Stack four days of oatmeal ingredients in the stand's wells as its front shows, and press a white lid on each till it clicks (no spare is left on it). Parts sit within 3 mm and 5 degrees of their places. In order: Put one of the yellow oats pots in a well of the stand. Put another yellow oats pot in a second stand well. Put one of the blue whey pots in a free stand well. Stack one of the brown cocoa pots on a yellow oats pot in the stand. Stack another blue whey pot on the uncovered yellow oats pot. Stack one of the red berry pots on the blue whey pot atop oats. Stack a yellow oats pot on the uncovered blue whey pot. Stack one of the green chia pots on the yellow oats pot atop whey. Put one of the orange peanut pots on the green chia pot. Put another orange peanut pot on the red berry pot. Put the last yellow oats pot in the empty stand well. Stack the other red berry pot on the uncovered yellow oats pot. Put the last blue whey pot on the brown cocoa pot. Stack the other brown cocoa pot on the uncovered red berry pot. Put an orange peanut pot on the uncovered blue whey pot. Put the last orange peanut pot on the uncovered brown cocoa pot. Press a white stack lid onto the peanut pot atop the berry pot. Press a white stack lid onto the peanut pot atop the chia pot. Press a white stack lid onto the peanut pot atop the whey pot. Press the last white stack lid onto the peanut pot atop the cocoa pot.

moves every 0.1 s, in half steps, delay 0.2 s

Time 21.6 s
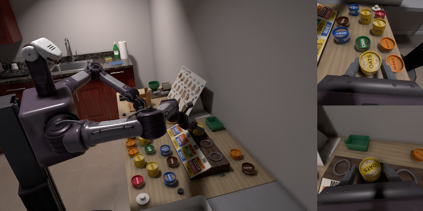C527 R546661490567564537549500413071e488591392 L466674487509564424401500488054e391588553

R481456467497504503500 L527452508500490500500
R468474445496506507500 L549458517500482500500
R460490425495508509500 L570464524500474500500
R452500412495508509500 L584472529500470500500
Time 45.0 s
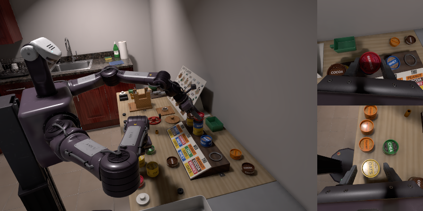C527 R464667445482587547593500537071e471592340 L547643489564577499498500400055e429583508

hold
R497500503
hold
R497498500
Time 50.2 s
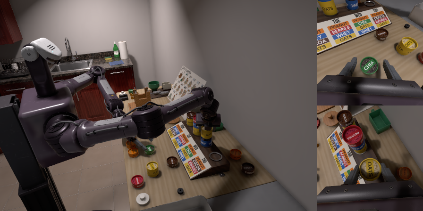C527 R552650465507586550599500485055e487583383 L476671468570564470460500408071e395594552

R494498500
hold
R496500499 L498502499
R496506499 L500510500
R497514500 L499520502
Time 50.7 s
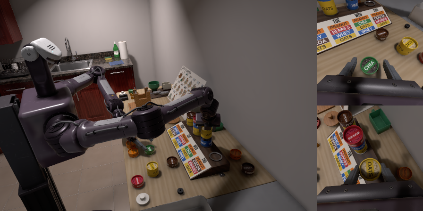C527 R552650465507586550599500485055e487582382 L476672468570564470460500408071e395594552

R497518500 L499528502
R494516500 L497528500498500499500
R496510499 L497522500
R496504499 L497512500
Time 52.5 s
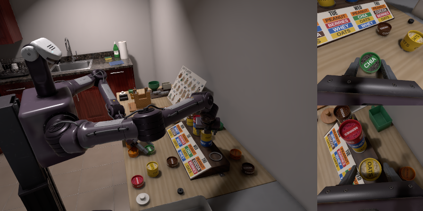C527 R552655465507586550599500485071e487585382 L477679468570564469460500408055e396599551

R497470500 L511452499
R498462496498502499500 L527444500
R502458489498504499500 L554442497501498498500e531464480
R510462480500506500500 L576444495500496500500
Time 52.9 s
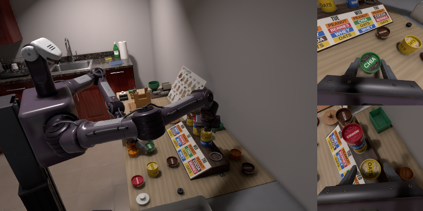C527 R552650465507586550599500485071e487582382 L479672468570564469460500408055e396594551

R519476466500512500500 L585446495500494500500
R526488456500516500500 L586450496500494500500
R529498446500518500500 L588450494
R533510441500522500500 L588450497501496498500
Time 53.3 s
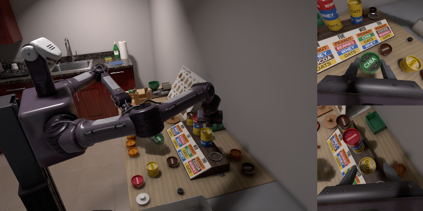C527 R555644460511587549598500478071e486580379 L496660467571564472463500407055e406588544

R532528443500522500500 L586450496501494498500
R529538449500518500500 L586448496e544486450
R526542456500516500500 L588448497498496499500e542484446
R520540465500514500500 L586452499498494499500
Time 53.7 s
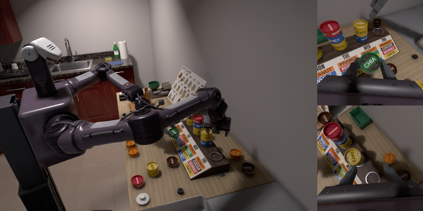C527 R563648447518587547593500463071e486583373 L516649466572564474466500406055e415584534

R514532472500510497500 L583458496500494500500
R507524480500506497500 L581466496501496498500
R503514487500504500500 L576480498500496497500
R501508493500504500500 L567496500500496497500
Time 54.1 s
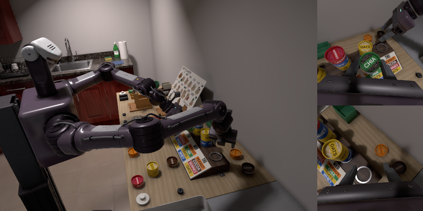C527 R568657439523586545589500455071e486587370 L536640464573565477470500405055e424582520

R498502499 L551508500
L534514501500498500500
L517516502
L506512502
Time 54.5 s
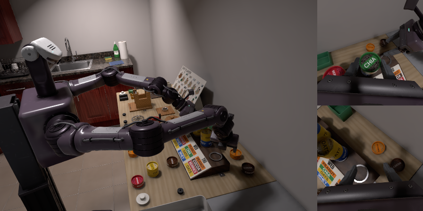C527 R569659437524586544588500453071e486588370 L550640464574564478472500404055e430586508

L499506502
hold
hold
hold
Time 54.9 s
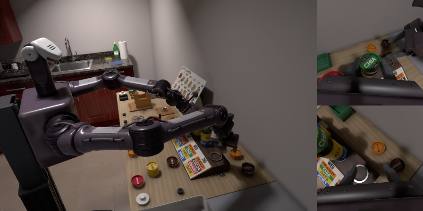C527 R569658438524586544588500453071e486588370 L553642464574564479472500404055e431588506

hold
hold
L494496500
hold
L493498502
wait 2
L496504502
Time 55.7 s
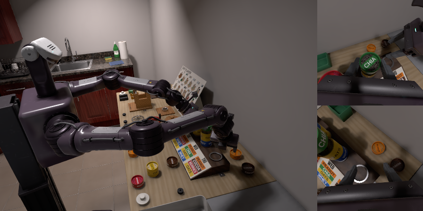C527 R569658438524586544588500453071e486588370 L552642464574564479472500404055e430588506

L497512500501498498500
L497518500
L494518500
L496514502
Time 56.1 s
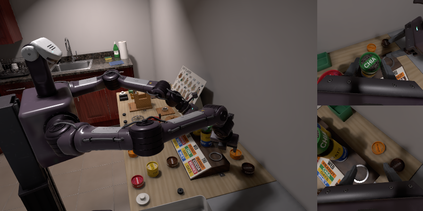C527 R569658438524586544588500453071e486588370 L553644464574564479473501404055e431589506

L496508502500500500516
hold
hold
L494498500
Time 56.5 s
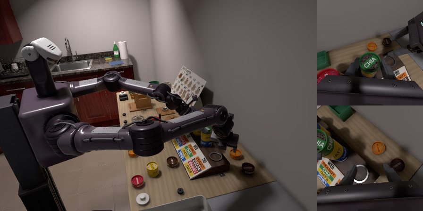C527 R569658438524586544588500453071e486588370 L553647464574564480473501404055e431590506

hold
hold
L496496502
L496488502
L494474500
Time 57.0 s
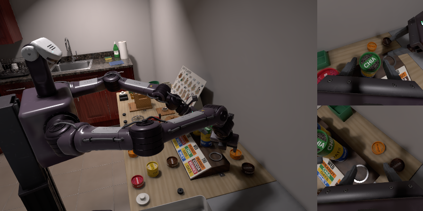C527 R569658438524586544588500453071e486588370 L553647464574564480473501404071e431590506

L486460501500502500500
L475454504499504502500
L461466508499506502500
L445486511500508503500
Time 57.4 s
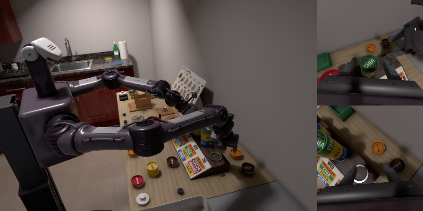C527 R569658438524586544588500453071e486588370 L551641464574564479472501404071e430588507

L427502513502512504500
L410512514502516504500
L399516515502518504500
L395518517502520504500e446488570
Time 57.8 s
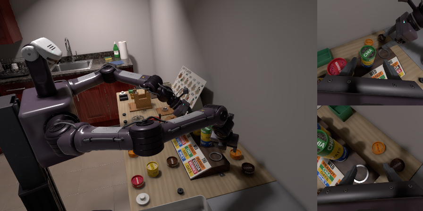C527 R569658438524586544588500453071e486588370 L538639466570566474465500406071e425583519

L395520517502520504500e443490565
L395522517503520505500e446502559
L395526517503520505500e445508553
L395530517502520504500e441506549
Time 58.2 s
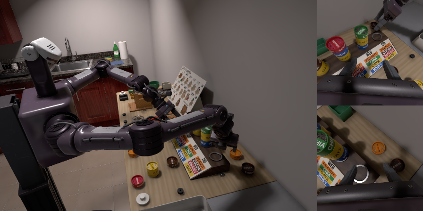C527 R569658438524586544588500453071e486588370 L513644471563569464450501413071e409581540

L395532517502518504500
L395532517503518505500
L398534516503520505500
L399538518503520505500
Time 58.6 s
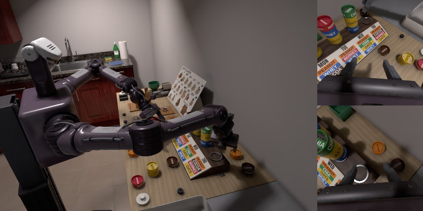C527 R569658438524586544588500453071e486588370 L493650474557571458440501420071e398581548

L399540518503518505500
L399542518502518504500
L400542516503518503500
L406540516505516504500e443512514
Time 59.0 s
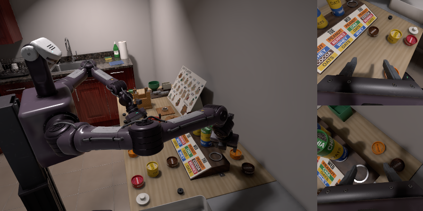C527 R569658438524586544588500453071e486588370 L471658478548574453429501429071e383584556

L422540513503514503500e452510509
L438540510502512501500
L461534505
L480524504500504503500
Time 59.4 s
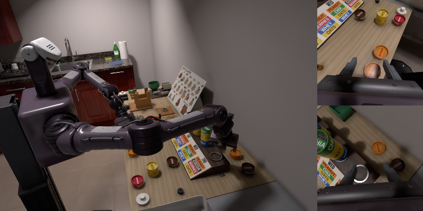C527 R569658438524586544588500453071e486588370 L452668481541576449421501438071e369588560

L492512503
hold
hold
hold
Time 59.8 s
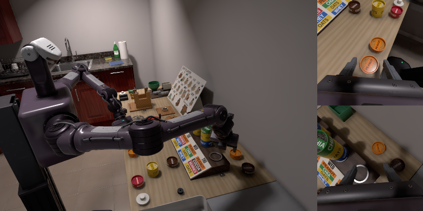C527 R569658438524586544588500453071e486588370 L448672482538576448420500440071e366590561

hold
L498498499
L501498498
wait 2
L497500500
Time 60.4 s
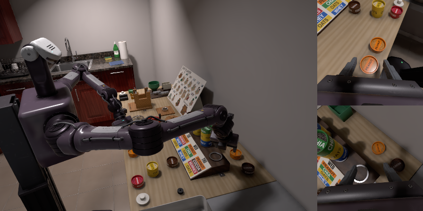C527 R569658438524586544588500453071e486588370 L449672482538576448420500440071e366590561

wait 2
R494490500499504502500
R489474501497512503500e499484504
R480454501499520504500e494468495
R472436499499530504500e488460484
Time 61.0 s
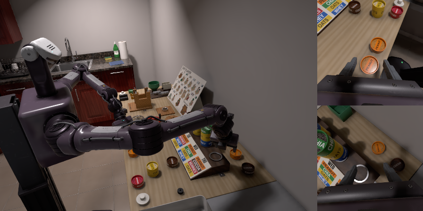C527 R569658438524587544588500452071e486588370 L449672482538576448420500440071e366590561

R464424495497538503500e485458481
R460420488497542500500e483454483
R461422484498542499500e480456480
R465432482500538497500e482464484
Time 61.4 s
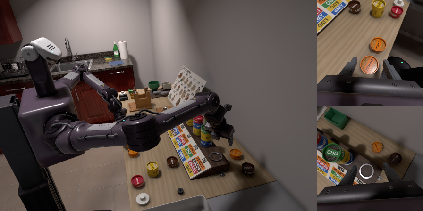C527 R564645437531588537575502434071e483579365 L449672482538576448420500440071e366590561

R471446485501532496500e485472490
R479466487501520496500
R490484494501508498500
hold
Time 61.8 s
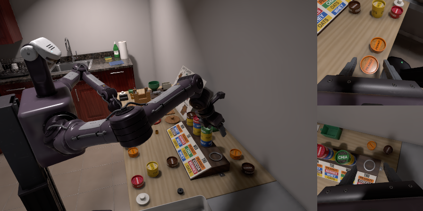C527 R556630434542587526553500415071e478571360 L448672482538576448420500440071e366590561

hold
hold
R499498502
R505502504
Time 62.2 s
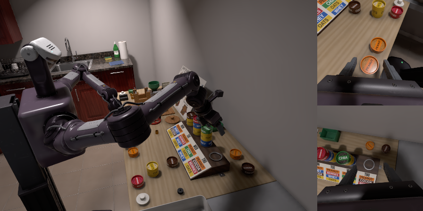C527 R555628433543587525549500413071e477571359 L449672482538576448420500440071e366590561

R513508509500500497500
R529518518502502494500
R543526527504502493500
R556536533504500493500
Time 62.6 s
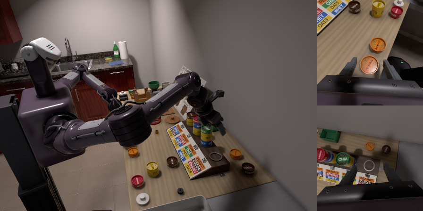C527 R557629434544586525550500413071e478571360 L449672482538576448420500440071e366590561

R565544538505500491500
R568552541506500490500
R568554541505500488500
R568558538505502488500
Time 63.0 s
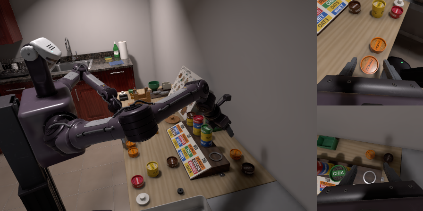C527 R570637442549583527549500413071e483575369 L449672482538576448420500440071e366590561

R560562534506502490500
R540574524504500493500
R521580513502500494500
R507574504
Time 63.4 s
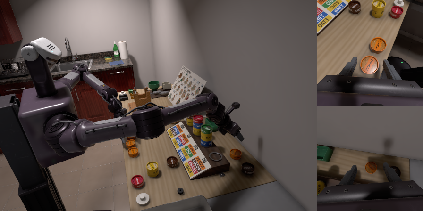C527 R586653451555578530548500412071e488587386 L449672482538576448420500440071e366590561

R500562500501500498500
R496544499
R496526499
R496510499
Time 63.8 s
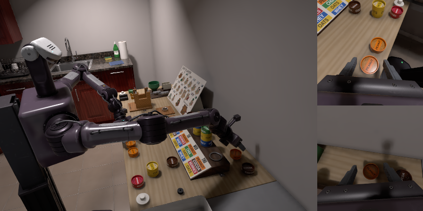C527 R588668452556577531548500412071e489594389 L449672482538576448420500440071e366590561

hold
hold
hold
hold
R498498499
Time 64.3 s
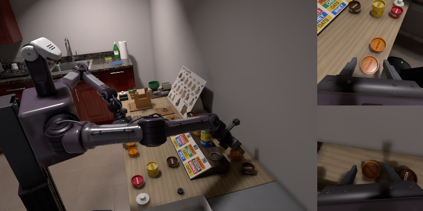C527 R588672452556577531548500412071e489596389 L449672482538576448420500440071e366590561

R500496497
hold
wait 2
R494506498
R493516499
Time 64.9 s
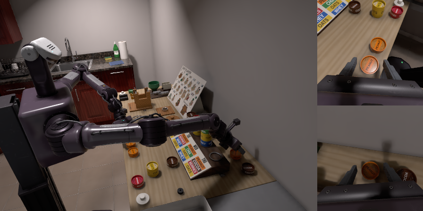C527 R588671452556577531548500412071e489596389 L449672482538576448420500440071e366590561

R496524499
R497526500
R496522499
R496514499
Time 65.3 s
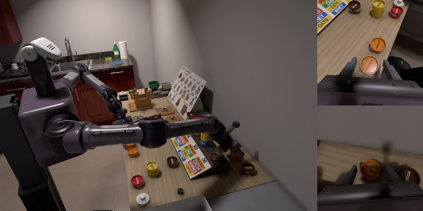C527 R588677452556577531548500412071e489599390 L449672482538576448420500440071e366590561

hold
hold
R498496499500500500480
hold
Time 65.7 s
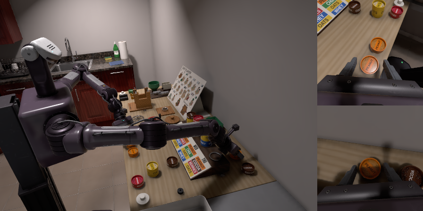C527 R588679452556577531548500412071e489600390 L449672482538576448420500440071e366590561

R496498499
hold
hold
hold
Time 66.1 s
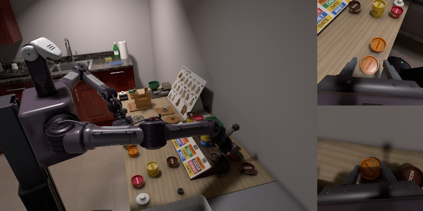C527 R588679452556577531548500412055e489600390 L449672482538576448420500440071e366590561

hold
R496488499501500498495
R496476499e502484504
R497458497e500476503
R497440500
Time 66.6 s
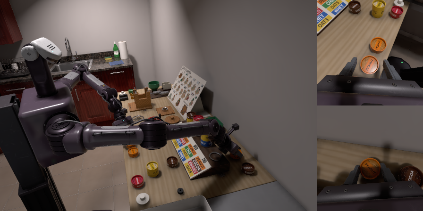C527 R588677452557576531548500412054e489598389 L449672482538576448420500440071e366590561

R494426498
R492410501
R480406504
R468408509
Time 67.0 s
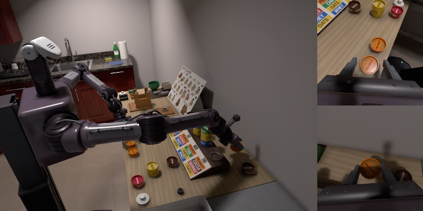C527 R588663452557576531548500412054e489592387 L449672482538576448420500440071e366590561

R453416514
R440424519
R431432521e486456485
R426438523e486462488
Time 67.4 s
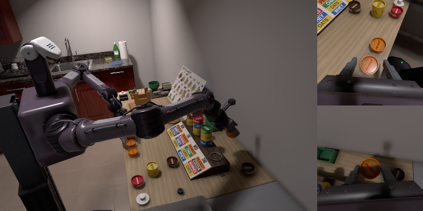C527 R580644455557576531548500412054e487581381 L449672482538576448420500440071e366590561

R421456526
R420474528
R429496523
R444512518
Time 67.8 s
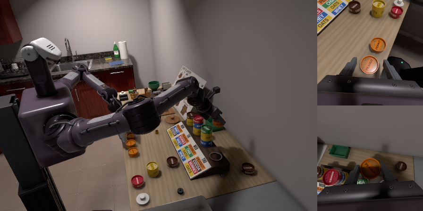C527 R563633460557576531548500412054e484573376 L448672482538576448420500440071e366590561

R463518512
R479516506
R492508501
hold
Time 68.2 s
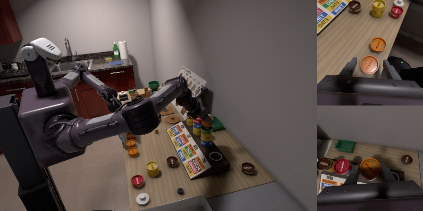C527 R553635464557576531548500412054e483573374 L449672482538576448420500440071e366590561

hold
R497504500500498500500 L497508500501500498500
R499512502 L497518500
R499518502 L498524499
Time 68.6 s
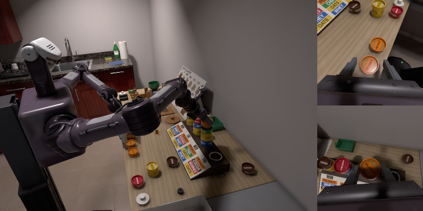C527 R552636464557576531548500412054e483573374 L449672482539576448420500440071e366590561

R497516500 L498528499502500501500
R497512497 L497524500
R497506497 L497516500
hold
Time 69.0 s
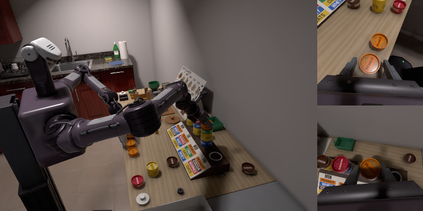C527 R553640465556576532549500413054e484575375 L449678482538577449420501441071e368592561

L498500499
R498498499499500502516 L500498500500500500480
hold
hold
